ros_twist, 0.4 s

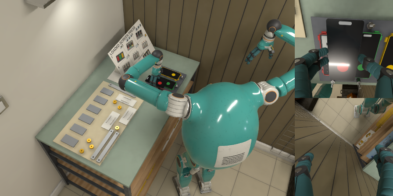R 267 -350 1153, 0 0 -100, 0 100 0, 126, tips 0 -75 146, 12 74 147, -12 74 147. L 473 217 880, 0 0 -100, 75 -66 0, 61, tips 0 38 145, 12 -40 146, -12 -40 146. Base. Camera -711 571 2262, 60 -15 -79, -23 -97 0

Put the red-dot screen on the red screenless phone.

right_twist: {linear: {x: 0.000, y: 0.000, z: 0.000}, angular: {x: 0.00, y: 0.00, z: 0.00}}
right_gripper: {position: 0.126}
right_thumb: {thumb_x: 0.000, thumb_y: 0.000, thumb_z: 0.000}
right_index: {index_x: 0.000, index_y: 0.000, index_z: 0.000}
right_middle: {middle_x: 0.000, middle_y: 0.000, middle_z: 0.000}
left_twist: {linear: {x: -0.087, y: -0.005, z: -0.026}, angular: {x: 0.00, y: 0.02, z: 0.00}}
left_gripper: {position: 0.046}
left_thumb: {thumb_x: 0.000, thumb_y: 0.000, thumb_z: 0.000}
left_index: {index_x: 0.000, index_y: 0.000, index_z: 0.000}
left_middle: {middle_x: 0.000, middle_y: 0.000, middle_z: 0.000}
cmd_vel: {linear: {x: 0.000, y: 0.000}, angular: {z: 0.000}}
